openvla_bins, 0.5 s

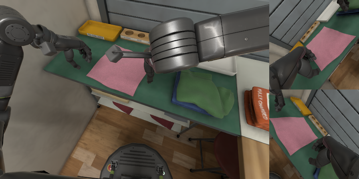R 50 -53 409, 1 52 85, 1 -85 52, 33, tips 15 23 125, 21 71 125, 4 71 125, -13 72 121, -28 74 109. L -214 -111 483, 1 52 85, -64 65 -39, 34, tips 15 -22 125, 21 -71 126, 4 -71 126, -13 -72 122, -28 -74 110. Base. Head 5 50. Camera 1258, -1 -52 -86

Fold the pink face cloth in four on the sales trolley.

98 141 156 129 141 149 91 128 128 128 128 128 128 128 128 128 128 128 128 128 128 128 130 133 154 129 128 125 91 128 128 128 128 128 128 128 128 128 128 128 128 128 128 128 128 128 128 128 128
